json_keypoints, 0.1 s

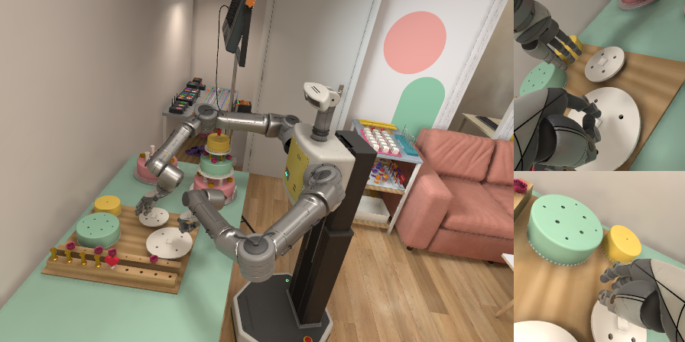R 680 -17 107, -14 9 -99, 78 -60 -17, 28, tips 26 88 116, 33 128 126, 6 136 133, -21 128 127. L 530 102 109, -11 8 -99, -79 60 13, 0, tips 27 -86 102, 31 -119 131, 5 -44 71, -11 -41 64. Base. Camera 616 1122 1027, -25 -83 -50, -97 20 15
{"right": {"points": [696.7, -28.0, 225.2, 660.9, -2.9, 111.0, 698.2, -31.3, 102.9], "thumb": [26.3, 88.2, 116.4], "index": [32.6, 127.8, 125.7], "middle": [5.7, 136.2, 132.8], "ring": [-21.0, 128.5, 127.1]}, "left": {"points": [542.7, 91.7, 227.7, 522.0, 107.7, 110.2, 537.8, 95.6, 107.5], "thumb": [27.3, -85.8, 101.6], "index": [30.8, -119.0, 131.4], "middle": [5.3, -43.7, 70.6], "ring": [-11.0, -40.6, 63.5]}, "base": [0.0, 0.0, 0.000]}

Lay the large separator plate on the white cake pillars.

{"right": {"points": [674.1, 9.1, 210.2, 639.0, 35.4, 96.0, 675.3, 5.6, 88.0], "thumb": [26.3, 89.0, 116.2], "ring": [-20.9, 128.5, 127.1]}, "left": {"points": [522.2, 137.3, 211.8, 502.0, 153.8, 94.2, 517.3, 141.2, 91.5], "thumb": [27.0, -86.2, 102.2], "index": [30.8, -118.9, 131.4], "middle": [5.5, -43.3, 69.8], "ring": [-11.0, -40.1, 64.1]}, "base": [-0.1, -0.1, 0.000]}
